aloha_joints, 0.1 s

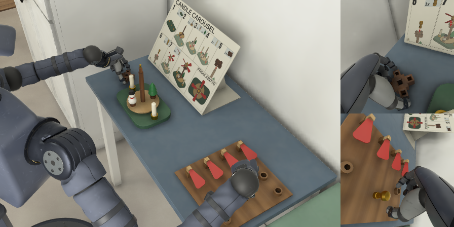R joints -22 48 51 101 77 -77 -72, 386 -598 837, 29 -33 -90, 75 66 0, 31, tips 15 15 124, 15 78 126, 6 44 74, -10 41 66, -21 39 59. L joints 53 19 -56 77 24 -65 78, 694 68 778, 15 -37 -91, -93 -37 0, 51, tips 16 -2 124, 15 -92 126, 6 -44 74, -10 -40 66, -22 -39 59. Torso joints 595. Base. Camera -324 -739 1838, 61 36 -71, 50 -87 -1
[0.922, 0.335, -0.976, 1.343, 0.412, -1.129, 1.369, 0.53, 0.016, -0.002, 0.124, 0.015, -0.092, 0.126, 0.006, -0.044, 0.074, -0.010, -0.040, 0.066, -0.022, -0.039, 0.059, -0.378, 0.833, 0.890, 1.761, 1.337, -1.344, -1.254, 0.32, 0.015, 0.015, 0.124, 0.015, 0.078, 0.126, 0.006, 0.044, 0.074, -0.010, 0.041, 0.066, -0.021, 0.039, 0.059, 0.595, 0.000, 0.000, 0.000]

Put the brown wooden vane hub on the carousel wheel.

[0.920, 0.336, -0.976, 1.343, 0.410, -1.128, 1.370, 0.48, 0.016, -0.006, 0.124, 0.015, -0.088, 0.126, 0.006, -0.044, 0.074, -0.010, -0.040, 0.067, -0.021, -0.039, 0.059, -0.378, 0.833, 0.890, 1.761, 1.337, -1.344, -1.254, 0.32, 0.016, 0.015, 0.124, 0.015, 0.078, 0.125, 0.006, 0.044, 0.074, -0.010, 0.041, 0.066, -0.021, 0.039, 0.059, 0.595, 0.000, 0.000, 0.000]
